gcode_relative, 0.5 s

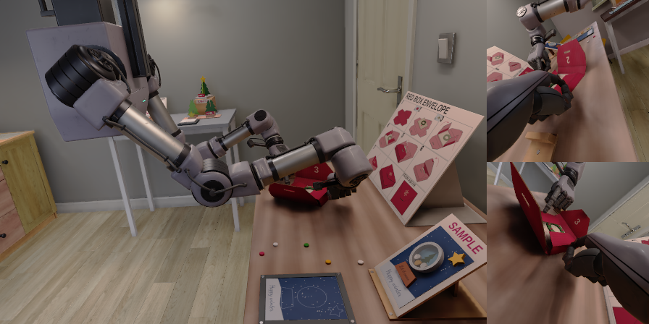R 600 -92 10, 12 19 -97, 9 97 20, 0, tips 33 78 95, 26 110 122, 5 40 64, -11 38 59, -27 37 54. L 479 125 2, 0 -23 -97, -30 93 -22, 0, tips 33 -78 94, 26 -108 121, 5 -40 64, -11 -37 59, -27 -36 55. Base. Camera 315 -911 456, 3 94 -33, 99 -7 -10

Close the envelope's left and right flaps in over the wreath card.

T1 G91 G1 X-3.4 Y1.9 Z-1.6 A0.0 B0.0 C0.0 S0.2
T2 M100 (index) -0.1 1.1 0.9
